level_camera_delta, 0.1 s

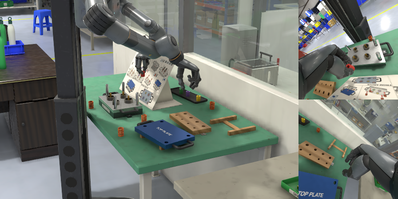R 164 575 1822, 1 100 0, 94 -1 33, 24, tips 17 26 124, 25 67 124, 6 67 124, -13 40 66. L -41 634 2279, -1 100 0, 62 1 79, 13, tips 17 -31 124, 25 -60 125, 6 -62 124, -14 -43 56. Base. Camera 828, 0 33 94, 100 1 0

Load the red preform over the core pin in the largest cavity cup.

R501501500500500500500t500500500i500500500m500500500r500500500 L480528463500512500488t501490497i499506498m500505498r500500500 B500500500
